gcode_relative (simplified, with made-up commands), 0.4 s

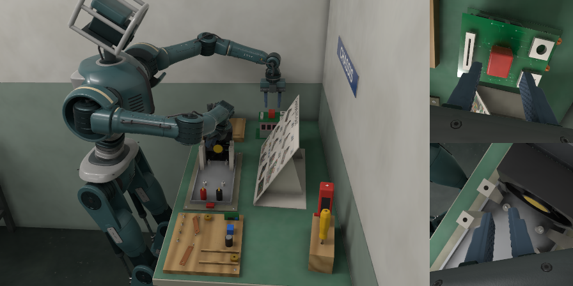R 322 162 111, -37 28 -88, 60 80 1, 18. L 531 497 140, 1 -1 -100, 99 12 1, 46. Base. Camera 731 -1267 995, -23 83 -51, 97 24 -4

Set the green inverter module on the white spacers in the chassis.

T1 G91 G1 X-1.1 Y-76.4 Z33.7 A-6.1 B-3.3 C-15.7 S17.9
T2 G91 G1 X0.4 Y1.2 Z-2.8
